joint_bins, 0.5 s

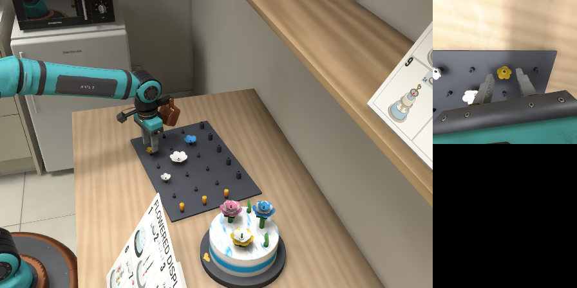R joints -28 -1 113 0 68 -5, 554 266 52, 0 0 -100, -55 83 0, 45. Camera 670 -948 982, 7 79 -61, 100 -8 1

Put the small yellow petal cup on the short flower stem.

128 129 131 128 124 128 85
